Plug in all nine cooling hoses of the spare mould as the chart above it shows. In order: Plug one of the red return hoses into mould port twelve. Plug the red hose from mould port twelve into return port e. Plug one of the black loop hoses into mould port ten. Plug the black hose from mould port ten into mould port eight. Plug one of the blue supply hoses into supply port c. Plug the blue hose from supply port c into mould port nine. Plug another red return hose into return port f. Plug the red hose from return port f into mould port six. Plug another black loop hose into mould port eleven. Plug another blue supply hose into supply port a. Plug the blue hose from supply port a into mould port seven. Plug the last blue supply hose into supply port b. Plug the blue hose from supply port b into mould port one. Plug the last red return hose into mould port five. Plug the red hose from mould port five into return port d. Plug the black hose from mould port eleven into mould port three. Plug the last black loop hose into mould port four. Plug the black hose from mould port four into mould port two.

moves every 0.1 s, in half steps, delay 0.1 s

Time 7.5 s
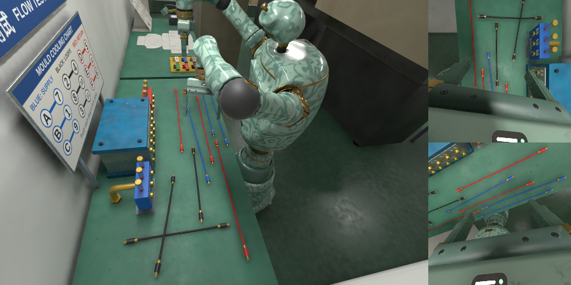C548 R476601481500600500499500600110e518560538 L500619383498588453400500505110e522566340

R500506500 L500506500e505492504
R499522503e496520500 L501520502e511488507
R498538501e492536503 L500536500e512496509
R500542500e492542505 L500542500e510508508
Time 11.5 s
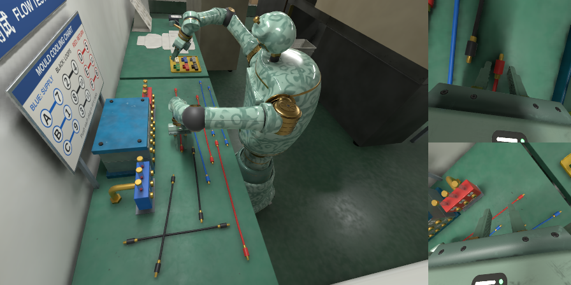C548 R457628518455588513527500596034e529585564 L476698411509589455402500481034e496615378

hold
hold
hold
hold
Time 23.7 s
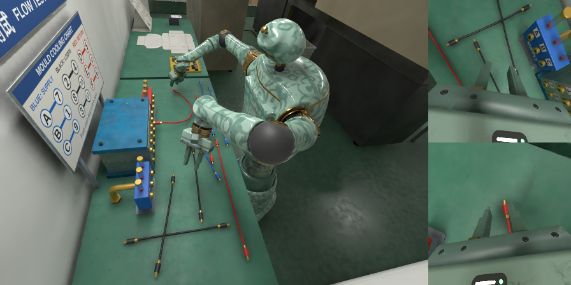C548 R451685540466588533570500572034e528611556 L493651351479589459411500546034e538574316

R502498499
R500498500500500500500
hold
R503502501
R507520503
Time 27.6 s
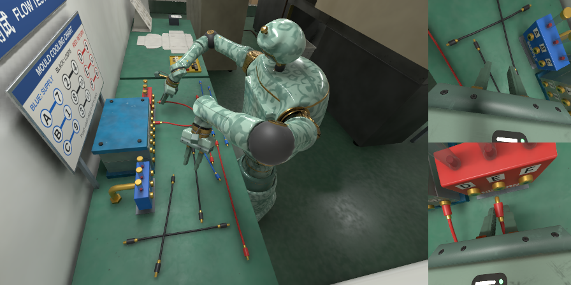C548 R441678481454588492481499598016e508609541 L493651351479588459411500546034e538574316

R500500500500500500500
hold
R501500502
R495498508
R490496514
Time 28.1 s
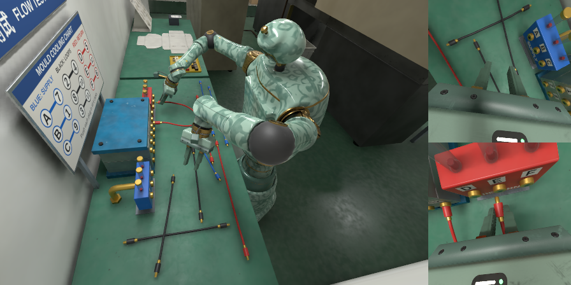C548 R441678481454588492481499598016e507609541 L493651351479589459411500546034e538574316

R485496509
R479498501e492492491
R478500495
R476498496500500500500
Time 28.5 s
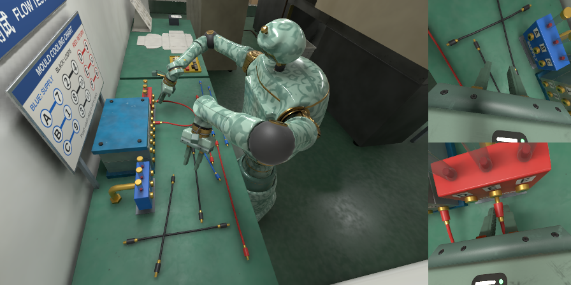C548 R438678483454588491481500598016e507608540 L493651351479589459411500546034e538574316

R474500495
R471500495
hold
hold
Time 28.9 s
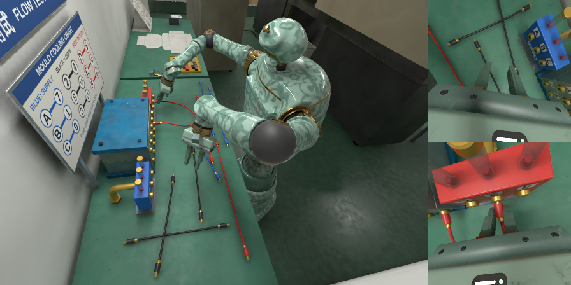C548 R435678482456589492481500598016e505608538 L494651351478588459411500546034e538574316

R482500497499500506500
hold
hold
R487500498
R493500500
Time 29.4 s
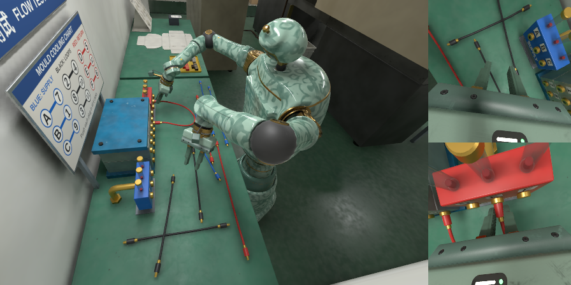C548 R435678482456590492481500598016e504608537 L494651351478588459411500546034e538574316

R500500500
R504500500
R504500500
R504500500
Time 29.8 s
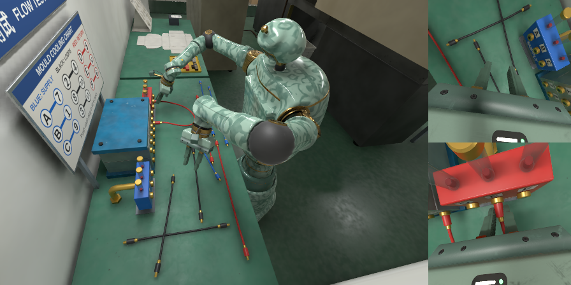C548 R435678482454589492481500598016e505608538 L493651351479589459411500546034e538574316

hold
hold
R504500500500500500514 L504484488
R503500501 L506466472
R502500499 L510446456
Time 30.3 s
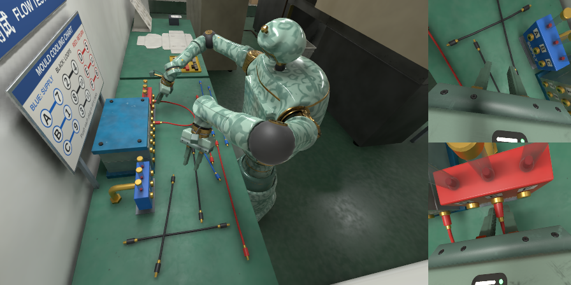C548 R435678482454588491481500598022e505608539 L493650350479588459411500546034e539574315

L514436447
R500498500 L514430442e567494463
R504492502 L512432443498500501500e558510461
R514474503 L510442451e545516467
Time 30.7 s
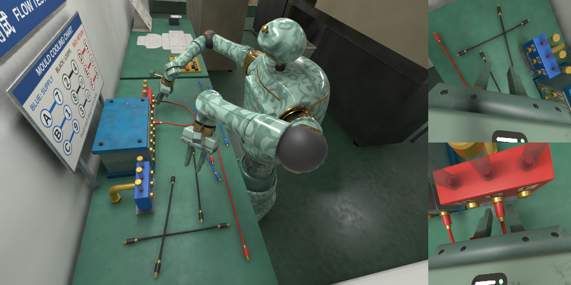C548 R435678482454588491481500598030e505608539 L495638340478589459411500546034e552571308

R527456502500502500504 L507454462e530514477
R541458486500512500500 L506476480
R548470468500524500500 L503492493
R547490450500534500500
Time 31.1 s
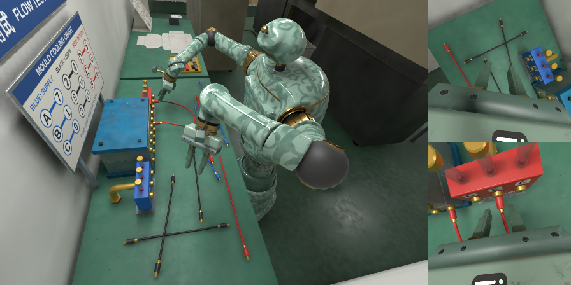C548 R440671482454588493485500599034e508605541 L497628332478588459411500546034e559574303

R544506442499538498500
R545514439499538498500
R546514438502538499500
R545512439502538499500
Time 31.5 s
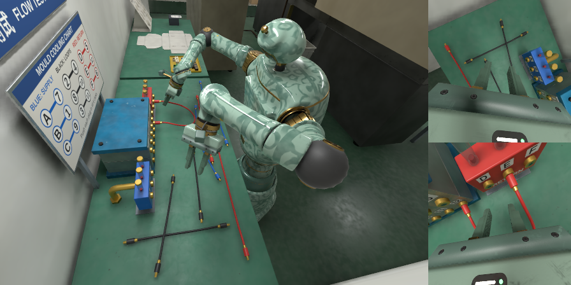C548 R450671470454589504510501599034e501603532 L497628332478588458411500546034e559573303

R545512439500538500500
R545514439500538500500
R545514439500538500500
R545512439500540500500
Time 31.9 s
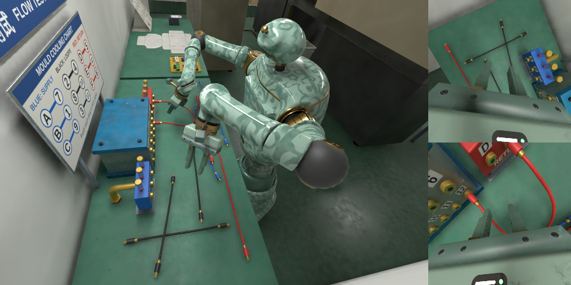C548 R459674457457588517538500593034e491603516 L497628332478588458411500546034e559573303

R546512441499538498500
R547514440499538498500
R546514441500538500500
R545512439500538500500
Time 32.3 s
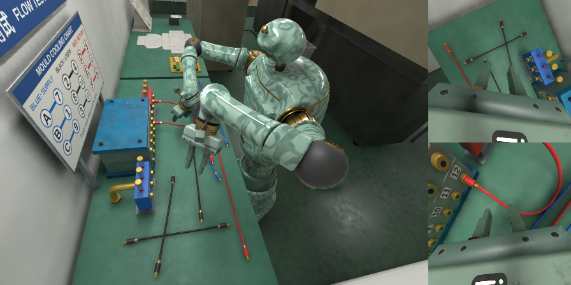C548 R468677445464589529562500578034e485605497 L497628332478588458411500546034e559573303

R545512439500538500500
R545512439500538500500
R545512439500538500500
R546512441499538498500
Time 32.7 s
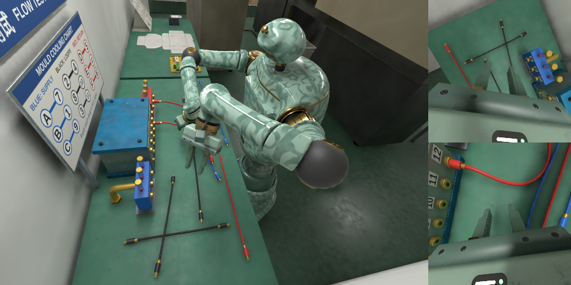C548 R477680432473588538582500557034e484610479 L497628332478588458411500546034e559573303

R544512442499538498500
R544512442500538500500e517518428
R543512440500536500500
R537510449500530500500
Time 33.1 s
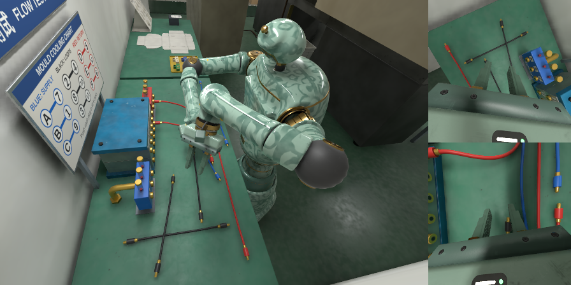C548 R486683419485588544595500532034e487614463 L497628332478588458411500546034e559574303

R530508460499524498500
R518504479498514501500
hold
hold
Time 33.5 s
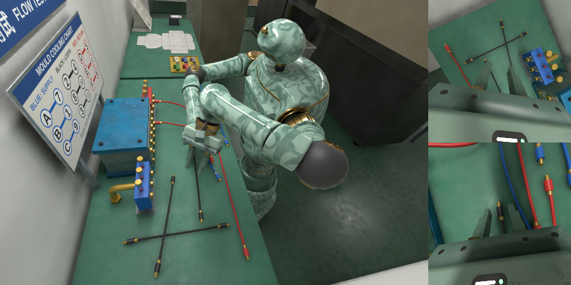C548 R492684411493588546599500515034e490618454 L497628332478588458411500546034e559574303

hold
R498522497
R495544496
R495552496
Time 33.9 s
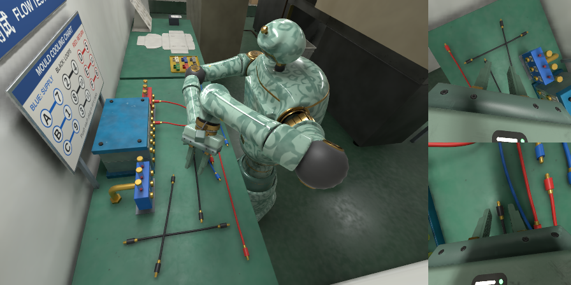C548 R492686410493589546599500515034e491619454 L497628332478588458411500546034e559574303

R495546496500500500500
R499538498
R500532500
R502518499
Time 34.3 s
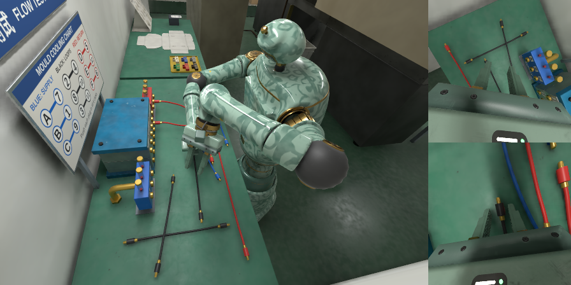C548 R491696410493588547599500515034e492625452 L497628332478588458411500546034e559574303

hold
hold
R500498500499500498466
hold
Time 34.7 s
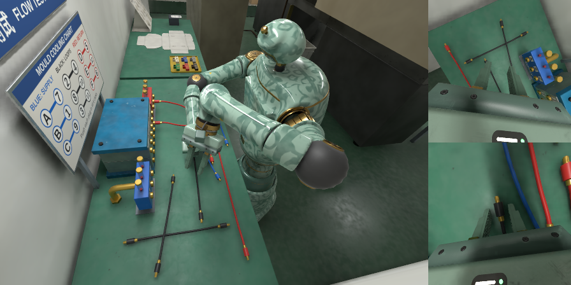C548 R491698409493588546599500515034e493627452 L497628332478588458411500546034e559574303

R501500502500500500500
hold
hold
hold
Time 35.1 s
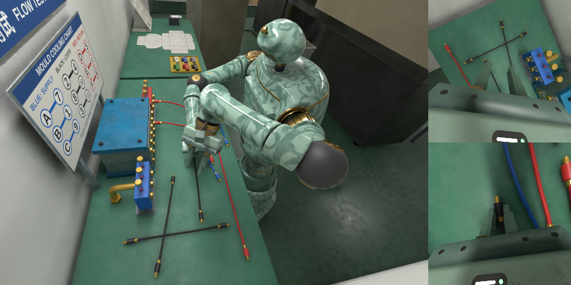C548 R491698410493588546599500515017e493627452 L497628332478588458411500546034e559574303

R499470503500492500500
R498442508500484500500
R495424529500476500500e478444537
R490426556500472500500
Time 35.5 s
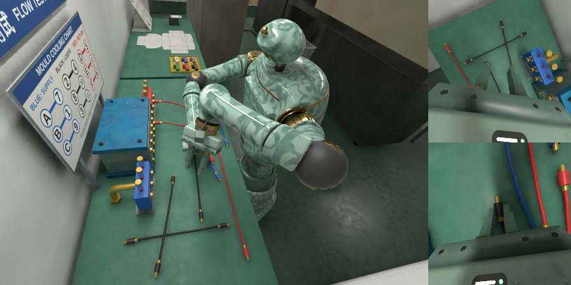C548 R491693410491589545598500521017e491622453 L497628332478588458411500546034e559574303

R483440583502470499500
R481454601502468499500
R479462610502468499500
R477466606503468501500e490458610
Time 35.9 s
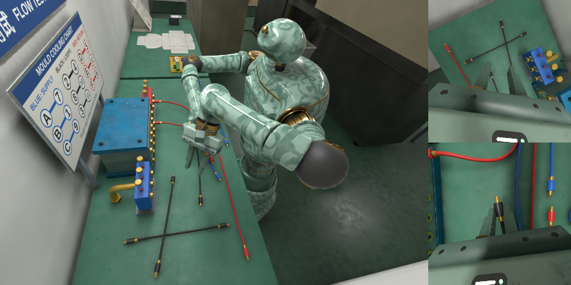C548 R488680425481589542591500541017e486610470 L497628332478588458411500546034e559574303

R472476583503466501500
R468484555503462501500
R466494521502460499500
R465500493500460500500
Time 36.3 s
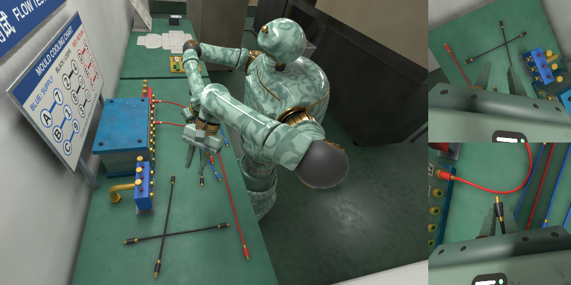C548 R482675443471589536577500563017e485603489 L497628332478588458411500546034e559573303

R464508476500460500500
R464508468500460500500
R464510466498458501500
R466508467498460501500
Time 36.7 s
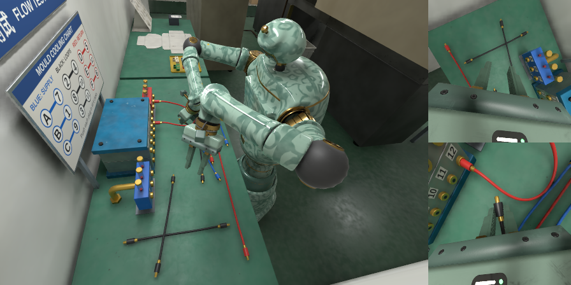C548 R475676439462589527556499583017e485601491 L497628332478588458411500546034e559573303

R466510467498460501500
R466510464500460500500
R466512467500460500500e498514508
R467514469498460501500e498520508
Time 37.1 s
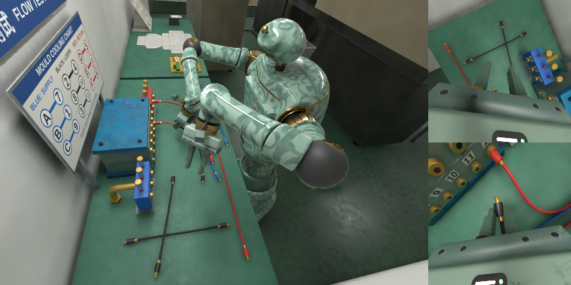C548 R467678432456589514529499596017e485602490 L497628332478588458411500546034e559573303

R467518473498460501500e498522513
R469522477498460501500
R472528482497460499500
R475530487500466500500
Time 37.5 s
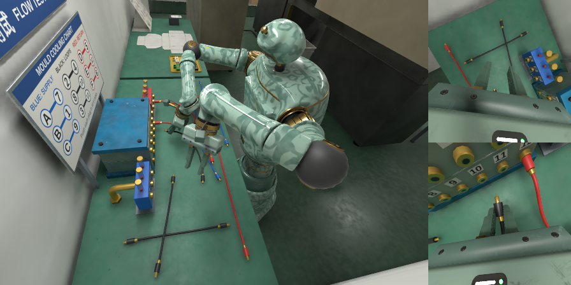C548 R460682426453588501500499600017e485606492 L497628332478588458411500546034e559574303

R473522491500476500500
R471512492498488501500
R481502495
hold
